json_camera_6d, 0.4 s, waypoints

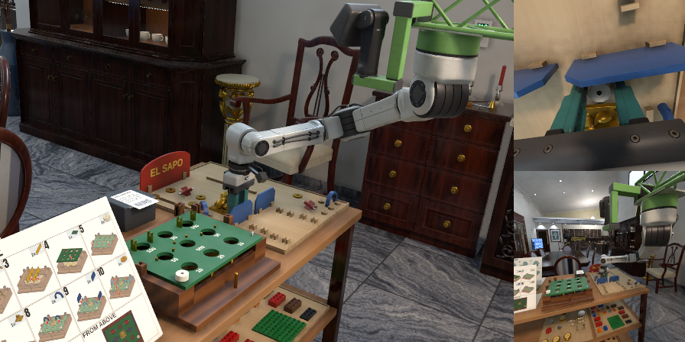R -59 115 1672, -8 93 35, -53 25 -81, 37. Base. Camera 720, 8 -93 -35
{"arm": {"position": [-0.059, 0.115, 1.672], "rotation": [0.842, 0.247, -0.480, -0.534, 0.254, -0.806], "gripper": 0.037}, "base": [0.000, 0.000, 0.000]}

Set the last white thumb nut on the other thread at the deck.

{"arm": {"position": [-0.059, 0.116, 1.672], "rotation": [0.842, 0.249, -0.479, -0.534, 0.254, -0.806], "gripper": 0.012}, "base": [0.000, 0.000, 0.000]}
